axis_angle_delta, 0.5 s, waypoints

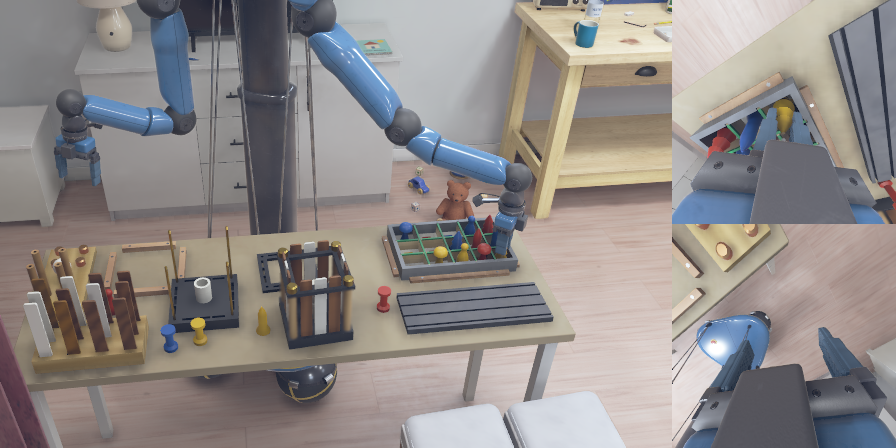R 312 -410 161, 8 -7 -99, 0 -100 7, 94. L 152 777 63, -1 0 -100, 97 -26 0, 22. Base. Camera 1713 734 1226, -78 -21 -59, -28 96 1

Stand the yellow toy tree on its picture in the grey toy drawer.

right position: 0.0 0.0 0.0
left position: -0.1 0.0 0.0; gripper: 3.5
base: 0.0 0.0 0.0
